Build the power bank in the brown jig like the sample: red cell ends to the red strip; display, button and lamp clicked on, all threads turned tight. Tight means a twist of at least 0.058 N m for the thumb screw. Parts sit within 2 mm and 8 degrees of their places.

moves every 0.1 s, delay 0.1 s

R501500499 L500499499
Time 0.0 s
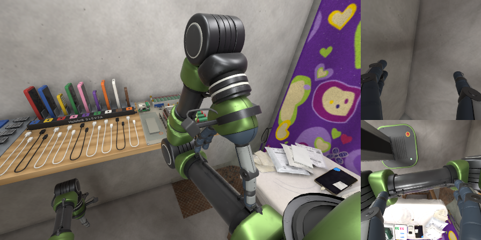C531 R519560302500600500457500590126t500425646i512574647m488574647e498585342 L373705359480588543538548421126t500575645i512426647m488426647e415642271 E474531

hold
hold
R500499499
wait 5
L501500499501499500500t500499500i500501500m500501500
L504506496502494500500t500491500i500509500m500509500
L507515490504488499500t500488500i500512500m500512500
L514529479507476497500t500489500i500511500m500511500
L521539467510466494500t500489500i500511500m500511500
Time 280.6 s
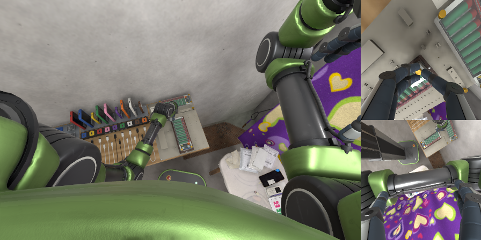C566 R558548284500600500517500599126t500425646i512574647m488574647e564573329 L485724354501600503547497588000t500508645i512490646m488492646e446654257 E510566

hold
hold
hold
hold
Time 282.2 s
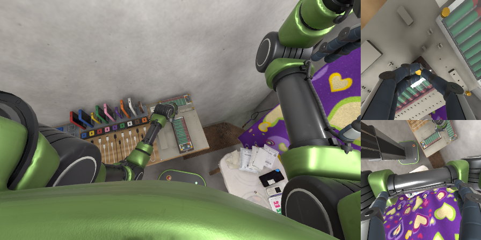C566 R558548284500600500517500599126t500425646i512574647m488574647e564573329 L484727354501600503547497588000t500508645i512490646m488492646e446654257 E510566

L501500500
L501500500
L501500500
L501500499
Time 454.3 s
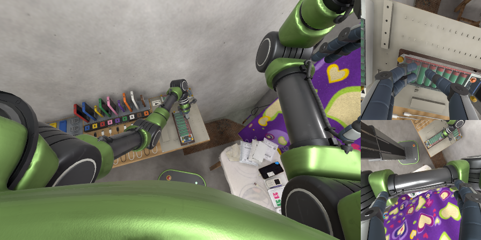C566 R558548283500600500517500599126t500425646i512574647m488574647e564573328 L501723359500600500561500421015t500517645i512484647m488484647e460643294 E510566

L481498509500428500500
L482498509500428500500
L482498509501428500500
L482498510501428500500
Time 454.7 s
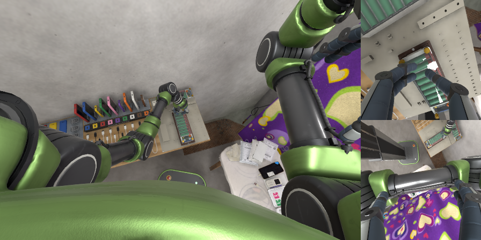C566 R558548283500600500517500599126t500425646i512574647m488574647e564573329 L495723363499600499600501493015t500517645i512484647m488484647e454649283 E510566

L482499510501428500500
L483499510501431500500
L484500509501436500500
L488501507502449500500
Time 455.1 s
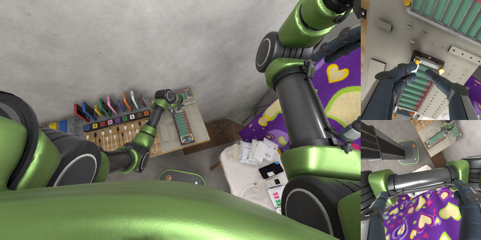C566 R558548283500600500517500599126t500425646i512574647m488574647e564573328 L489723366500600498573501568015t500517645i512484647m488484647e451652273 E510566

L492503505502465500500
L496503502501481500500
L498502500501491500500
L499501499
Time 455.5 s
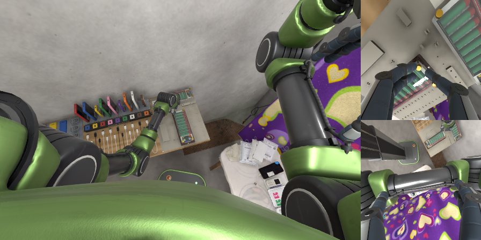C566 R558548284500600500517500599126t500425646i512574647m488574647e564573328 L487724368501600500547500588015t500517645i512484647m488484647e451652272 E510566

hold
hold
L500503498499501501500
L500507497
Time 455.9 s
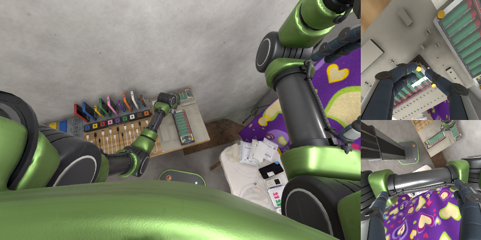C566 R558548283500600500517500599126t500425646i512574647m488574647e564573329 L487724368500600500547500588015t500517645i512484647m488484647e451652271 E510566

L500510498
L500509498
L500506499
hold
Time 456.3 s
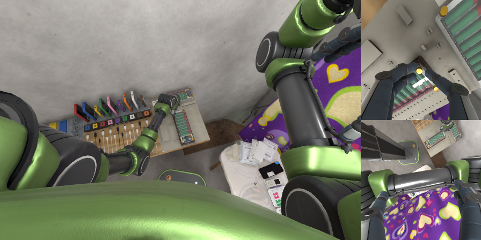C566 R558548283500600500517500599126t500425646i512574647m488574647e564573328 L487727367500600499548501588015t500517645i512484647m488484647e451652272 E510566

hold
hold
L499500499t500496500i500505500m500505500
L499501499t500495500m500506500
L500501499t500495500i500506500m500506500
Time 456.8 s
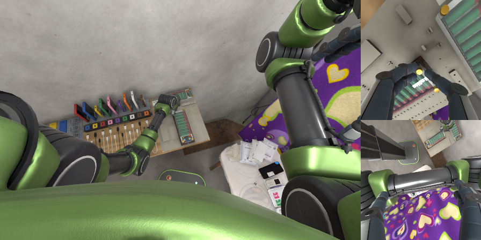C566 R558548283500600500517500599126t500425646i512574647m488574647e564573329 L487728367500600499548501588009t500514645i512487647m488488647e451652272 E510566

L501500500t500495500i500506500m500506500
L501499500501503500500t500495500i500506500m500506500
L501499500501508500500t500499499i500502499m500502499
L502499500501517499500t500496498i500505497m500504497
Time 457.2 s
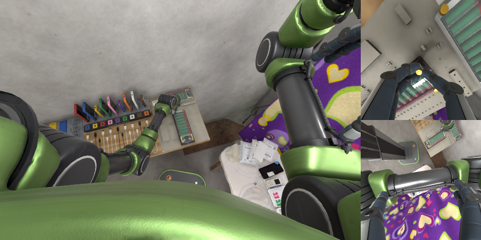C566 R558548283500600500517500599126t500425646i512574647m488574647e564573329 L487728368499600500552500585003t500511646i512490648m488492647e451652273 E510566

L503499500501526499500t500493496i500508496m500506496
L503498500501538499500i500508496
L503498499501548499500t500493497i500509496
L502497498501556499500
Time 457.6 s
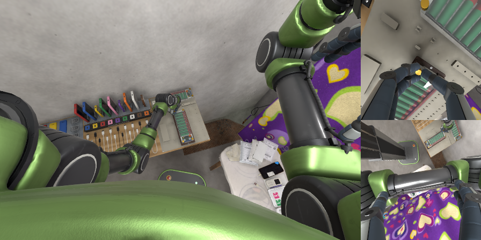C566 R558548284500600500517500599126t500425646i512574647m488574647e564573328 L488728367500600500584500554000t500509644i512490647m488493646e451652275 E510566

L502498497500561499500i500508497m500506498
L501497496500563499500
L501497496500564499500
L500498496499564499500
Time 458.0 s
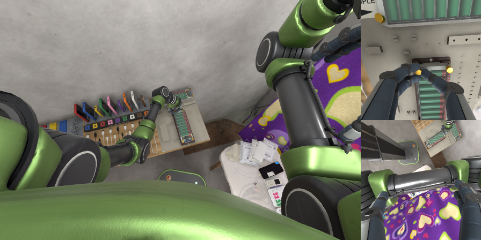C566 R558548283500600500517500599126t500425646i512574647m488574647e564573328 L488728366500600501600500494000t500509644i512490647m488494646e452648285 E510566

L500498496499564500500
L499498496499564500500
L499498496499564500500
L499498496499564500500
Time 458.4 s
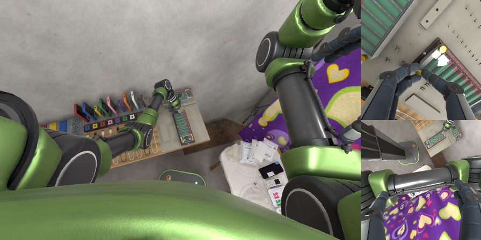C566 R558548283500600500517500599126t500425646i512574647m488574647e564573328 L488728366501600500562500422000t500509644i512490647m488494646e456642299 E510566

L498498496499564501500
L498498497499564501500
L498498497499564501500
L497498498499564501500
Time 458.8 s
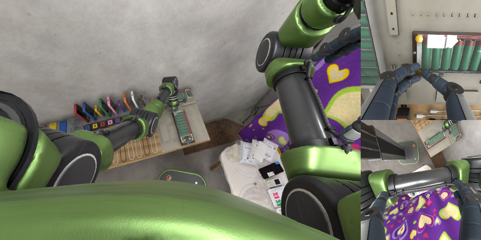C566 R558548283500600500517500599126t500425646i512574647m488574647e564573328 L487728365501600500502500400000t500509644i512490647m488494646e462635308 E510566

L497498498500564501500
L497498499500564501500
L497498499500564501500
L497498500500564501500
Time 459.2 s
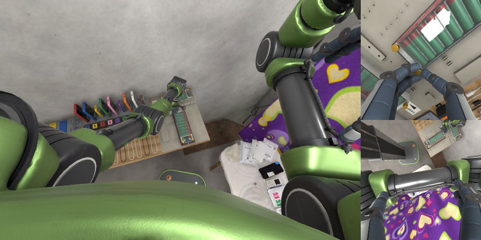C566 R558548283500600500517500599126t500425646i512574647m488574647e564573328 L486728365501600499434500425000t500509644i512490647m488494646e467635306 E510566

L497498500500564501500
L498498501501564501500
L498498501501564501500
L499498502501565501500
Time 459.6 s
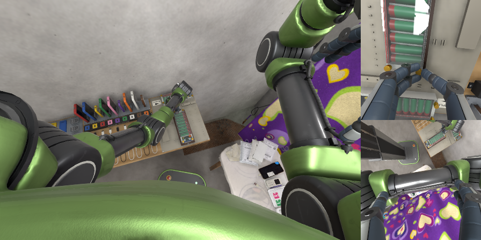C566 R558548283500600500517500599126t500425646i512574647m488574647e564573328 L485728366501600499400501499000t500509645i512490647m488494646e466641296 E510566

L500498502501565502500
L500498502502564501500
L501498503502564501500
L501498503502564500500
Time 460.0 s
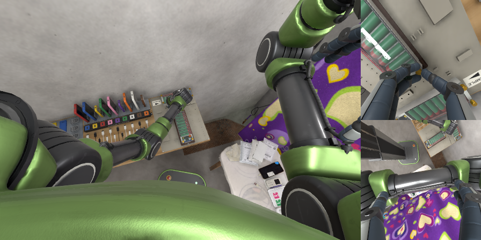C566 R558548283500600500517500599126t500425646i512574647m488574647e564573328 L486728367500600499420501560000t500509645i512490647m488494646e461648284 E510566

L501498503503564500500
L501498502502561500500
L502498501502558500500
L502498500501550500500
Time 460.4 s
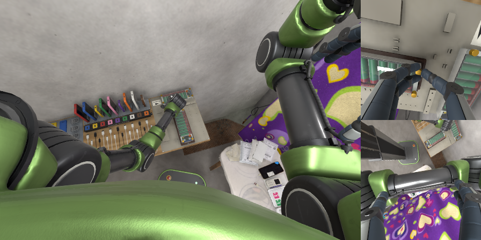C566 R558548283500600500517500599126t500425646i512574647m488574647e564573329 L487728368499600500480500598000t500509645i512490647m488494646e455651275 E510566

L501498499500541500500t500495498i500507498m500504499
L501499499500529500500t500496499i500506498m500503499
L500499499500519500500
L500499499t500495498
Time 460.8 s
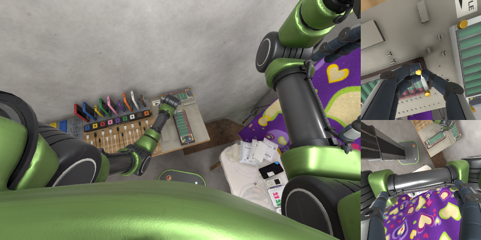C566 R558548284500600500517500599126t500425646i512574647m488574647e564573328 L487728368499600500520500598000t500509645i512490647m488494646e452652272 E510566

Li500507497m500504498
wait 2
Li500506498m500503499
L500499499500499500500t500498499i500503498m500500499
L499497500501491500500t500504500i500498499m500495500
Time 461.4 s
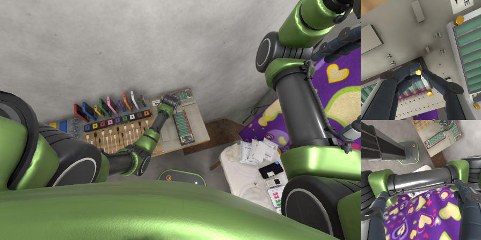C566 R558548283500600500517500599126t500425646i512574647m488574647e564573329 L487728368499600500522500597000t500509645i512490647m488494646e452652272 E510566

L499494501501479500500t500507500i500495499m500491500
L498491501502463500500t500507501i500495500m500491501
L497490501502450500500i500496500m500493501
L497493499502440500500i500498500m500497500
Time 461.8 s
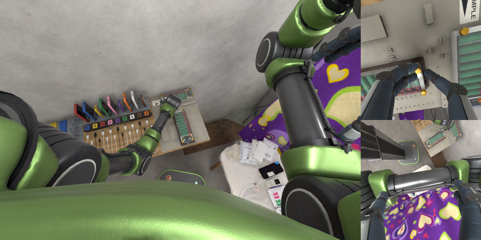C566 R558548283500600500517500599126t500425646i512574647m488574647e564573328 L487726368499600501487499599014t500516646i512484647m488485647e454652273 E510566

L497496498501434500500m500499500
L497498497500431500500i500501500m500501500
L497498497500429500500
L498499496499429500500
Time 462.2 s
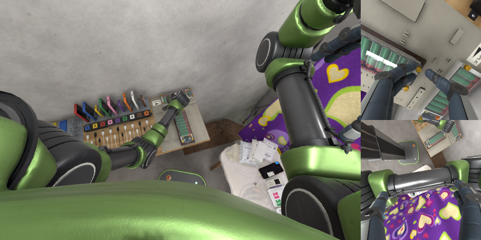C566 R558548284500600500517500599126t500425646i512574647m488574647e564573329 L486725368500600501421499561015t500517646i512484647m488484647e460649282 E510566

L498499495499429501500
L499499495499430501500
L499499495499430500500
L500499496499430500500
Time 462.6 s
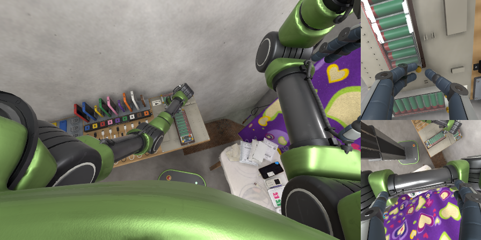C566 R558548283500600500517500599126t500425646i512574647m488574647e564573328 L485725366499600500401499483015t500517646i512485647m488485647e466642296 E510566

L501499496499430500500
L501498496499430500500
L502498496499430500500
L502499497499430500500
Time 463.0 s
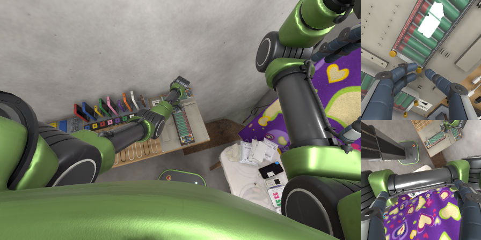C566 R558548283500600500517500599126t500425646i512574647m488574647e564573328 L486725365500600500445500416015t500517646i512485647m488485647e466635306 E510566

L502499497499430500500
L502498498500430500500
L502498498500430499500
L502499499500430499500
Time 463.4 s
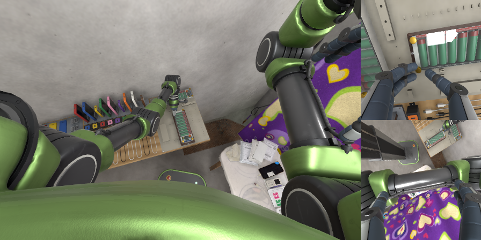C566 R558548283500600500517500599126t500425646i512574647m488574647e564573328 L487725365500600500534500406015t500517646i512485647m488485647e460638305 E510566

L501499500500429499500
L501499500500429499500
L501499500500430499500
L501499501500430499500
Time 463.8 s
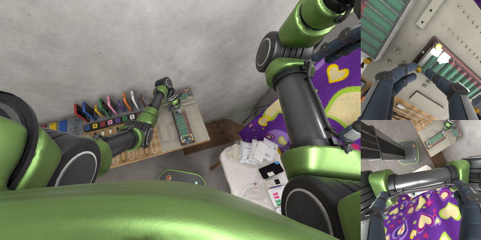C566 R558548283500600500517500599126t500425646i512574647m488574647e564573328 L488725366500600500588500452015t500517646i512485647m488485647e454645293 E510566

L502498502500430499500
L501498502501430499500
L501499502501431499500
L500501501501433500500
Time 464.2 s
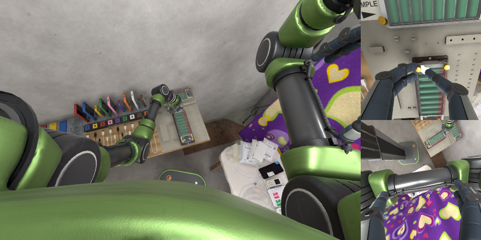C566 R558548283500600500517500599126t500425646i512574647m488574647e564573328 L488725367501600500595499532015t500517646i512485647m488485647e451651279 E510566

L499504501501437500500
L498506500501447501500
L498506499500460501500
L499504499500476501500
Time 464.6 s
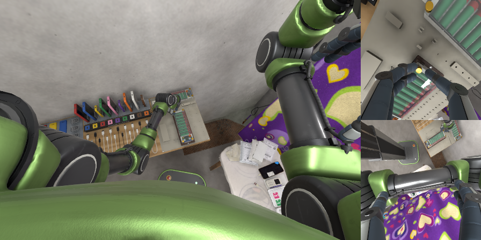C566 R558548284500600500517500599126t500425646i512574647m488574647e564573329 L487727368500600500553500585015t500517646i512485647m488485647e451652273 E510566

hold
L499500499500496500500
hold
hold
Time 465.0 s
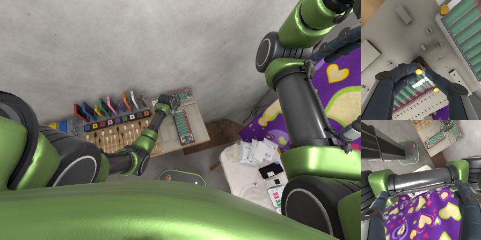C566 R558548283500600500517500599126t500425646i512574647m488574647e564573328 L487727367500600500547501588015t500517646i512485647m488485647e451652272 E510566

hold
L500501498t500494500i500505500m500505500
hold
Lt500494500i500505500m500505500
L500501499t500494500i500505500m500505500
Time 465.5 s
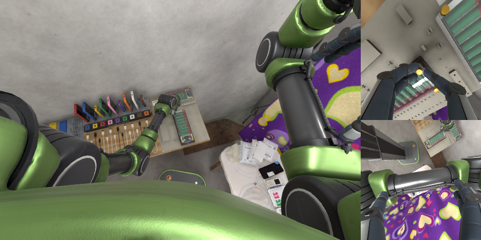C566 R558548283500600500517500599126t500425646i512574647m488574647e564573328 L487728367500600500547501588006t500512646i512489647m488489647e451652272 E510566

L501500500501503500500t500499500i500501500m500505500
L501500500501508499500t500500499m500506500
L502499500501517499500t500495498i500504498m500502499
L502499500501526499500t500492497i500508497m500502498
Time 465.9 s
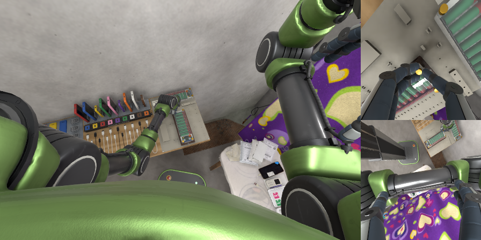C566 R558548283500600500517500599126t500425646i512574647m488574647e564573329 L488728367500600500552500585003t500511646i512488647m488493647e451652273 E510566

L503499499501538499500t500489495i500510496m500504497
L503498498501548499500t500490496
L502498497501556499500t500492496
L501498496501561499500t500492497i500511496
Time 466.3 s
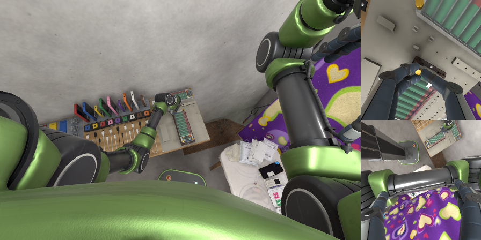C566 R558548284500600500517500599126t500425646i512574647m488574647e564573328 L488728367500600500584499554000t500508645i512489647m488494646e451651277 E510566

L501498496500563499500
L500498496500563500500i500509497m500504498
L500498496499563500500
L499498496499563500500
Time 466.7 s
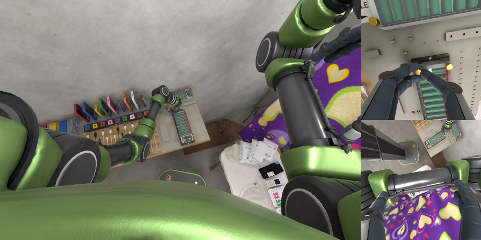C566 R558548283500600500517500599126t500425646i512574647m488574647e564573328 L488728366501600501599499484000t500508645i512488647m488494645e453647289 E510566

L498498497499564500500
L498499497499564500500
L498499497500564500500
L497498498500563500500
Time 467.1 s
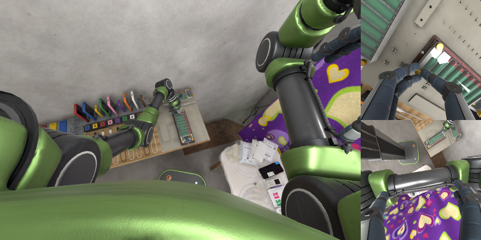C566 R558548283500600500517500599126t500425646i512574647m488574647e564573328 L488728365501600500562499421000t500507645i512489647m488495645e457640302 E510566

L497499498500563500500
L497499499500563501500
L497499499500564501500
L497499500500564501500
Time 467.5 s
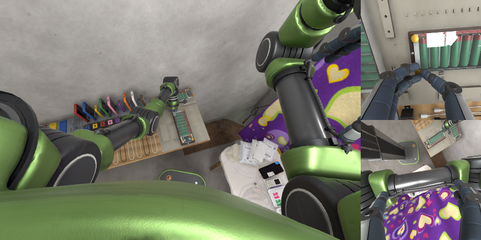C566 R558548283500600500517500599126t500425646i512574647m488574647e564573328 L486728365501600499484499401000t500507645i512489647m488495645e464634309 E510566

L498498500500564501500
L498498500500564501500
L498499501501564501500
L498498501501564501500
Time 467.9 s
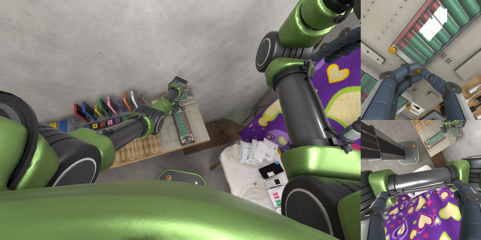C566 R558548283500600500517500599126t500425646i512574647m488574647e564573328 L486728365500600498421499438000t500507645i512489647m488495645e467636305 E510566

L499498501501564501500
L499498501501565501500
L500499501502565501500
L500499501502565500500
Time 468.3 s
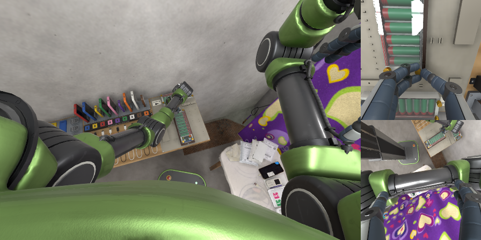C566 R558548283500600500517500599126t500425646i512574647m488574647e564573328 L485728366500600498400500498000t500507645i512489647m488495645e465643293 E510566

L501499502502564500500
L501498502502564500500
L502498502503564500500
L502498502503564500500
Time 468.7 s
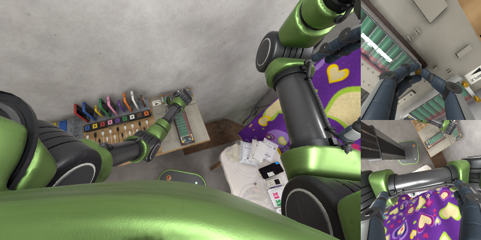C566 R558548283500600500517500599126t500425646i512574647m488574647e564573328 L486728367499600499425500567000t500508645i512489647m488495645e459649281 E510566

L502498501502562500500
L502499500502559500500
L502499500501551499500
L502499499501541499500
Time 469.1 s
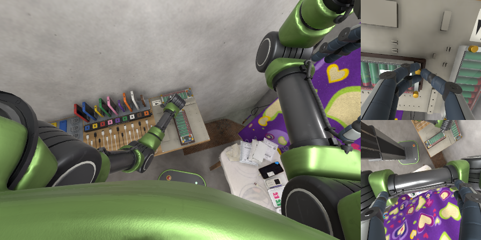C566 R558548283500600500517500599126t500425646i512574647m488574647e564573328 L487728368499600500487500599000t500508645i512489647m488495645e454652273 E510566

L501499499501529499500
L501499498501519499500
L501499499501510499500
Lt500494498i500506498m500501500
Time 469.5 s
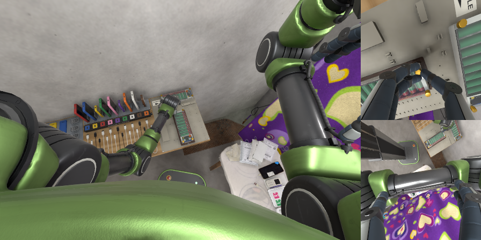C566 R558548283500600500517500599126t500425646i512574647m488574647e564573328 L487728368499600500521500598000t500508645i512489647m488495645e452652272 E510566

hold
hold
Lt500494497
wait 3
L501500498
L501500498499500500500
hold
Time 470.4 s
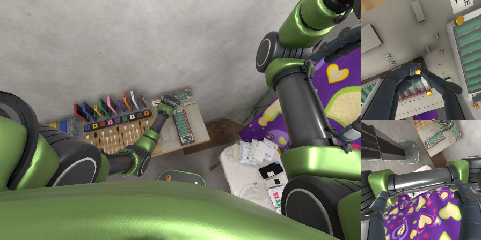C566 R558548283500600500517500599126t500425646i512574647m488574647e564573328 L487728368500600500522500597000t500508645i512489647m488495645e452652272 E510566

Lt500493497i500507497
Li500508497m500502499
Lt500492496m500503499
hold
Lt500493497i500507497m500501499
Lt500499498i500502498m500496500
L500498499501495500500t500506500i500497499m500491501
L499495500502486500500t500508501i500495500m500489502
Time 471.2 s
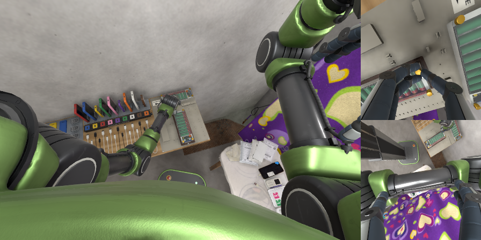C566 R558548283500600500517500599126t500425646i512574647m488574647e564573328 L487728368500600500522501598000t500509645i512489646m488495645e452652272 E510566

L499492501502471500500t500508501i500495500m500489502
L498490501502456500500t500504500m500492501
L497491501502444500500i500499500m500498500
L497494499502436500500
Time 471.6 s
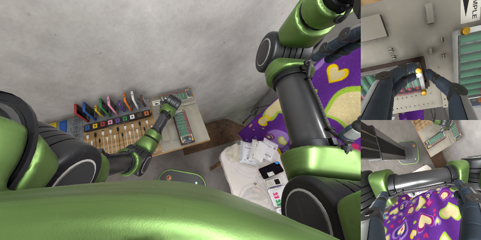C566 R558548283500600500517500599126t500425646i512574647m488574647e564573329 L487726368499600501478499598016t500517645i512484646m488483647e454652274 E510566

L497497498501432500500
L498498497500430500500m500501500
L498499497500430500500m500501500
L498499496499429501500
